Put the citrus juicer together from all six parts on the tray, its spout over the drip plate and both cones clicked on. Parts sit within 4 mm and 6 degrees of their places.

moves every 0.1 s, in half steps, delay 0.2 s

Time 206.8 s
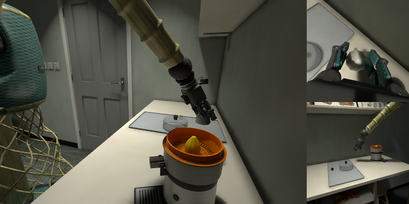C515 R559552388554584508515500401058e444428339

R445454419501520502500
R445454419501520502500e445448458
R445456419498518501500e443452457
R445456419498518501500e440458454
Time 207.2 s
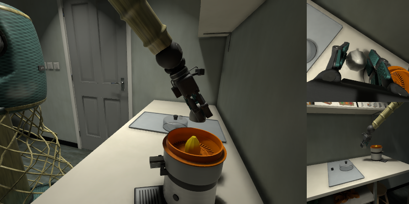C515 R545540368554584500499501400058e432415329

R442462415499520503500
R444472415499520503500
R448490422500518500500
R456508432500516500500
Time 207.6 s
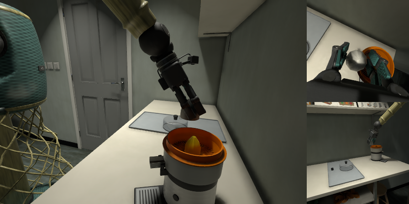C515 R533531349553584492485500401058e419406319

R467514449498512501500
R480512469498508501500
R490506488
hold
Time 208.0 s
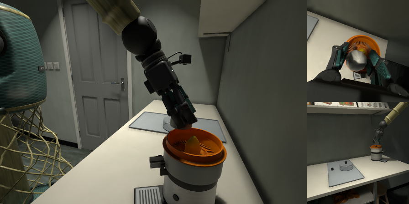C515 R524532336552584487475500403058e410404311

hold
R512500492
R528502481
R536514474
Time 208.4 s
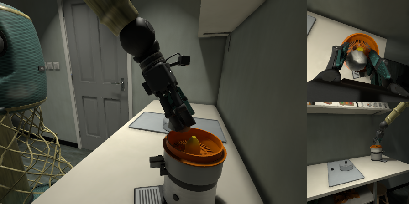C515 R523533335552584486474500403058e410404310

R540526473
R524534484500502500500
R507536496
R499532503
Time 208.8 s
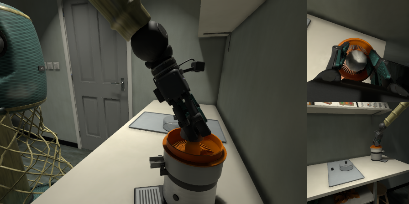C515 R531537329552584486474500403058e414408310

R497526503
R498524501
R498524501
R501514502
